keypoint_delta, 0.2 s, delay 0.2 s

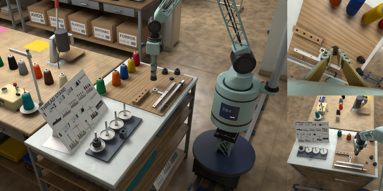R 64 1033 1716, 0 100 2, 19 -2 98, 19. Camera 1155, 0 58 81, 100 0 0

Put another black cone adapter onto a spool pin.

R455477414506499514494500478
